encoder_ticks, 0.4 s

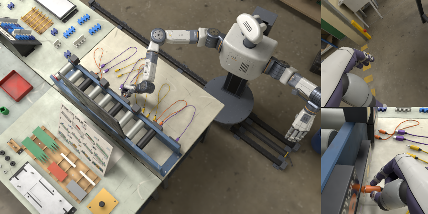R joints 103 60 -117 85 -132 84 -25, 629 -551 58, 55 -21 -81, -35 -94 0, 0, tips 7 41 122, 16 61 126, 6 45 63, -10 43 56, -22 42 51. L joints 129 66 -72 92 91 -110 26, 448 399 418, 0 0 -100, -100 0 0, 96, tips 15 12 123, 21 -106 124, 4 -106 125, -13 -107 122, -28 -104 102. Torso joints 575. Base. Camera 1171 133 1880, -31 -22 -93, -52 85 -3
3215,2726,718,3012,549,3004,1767,0,7,41,122,16,61,126,6,45,63,-10,43,56,-22,42,51,3511,2798,1231,3090,3086,799,2344,96,15,12,123,21,-106,124,4,-106,125,-13,-107,122,-28,-104,102,575,0,0,2048

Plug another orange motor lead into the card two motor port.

3210,2714,720,3000,551,2993,1764,0,19,75,104,24,20,103,6,45,63,-10,42,56,-21,41,51,3509,2796,1230,3086,3085,802,2342,96,15,12,123,21,-106,124,4,-106,125,-13,-107,122,-28,-104,102,575,0,0,2048
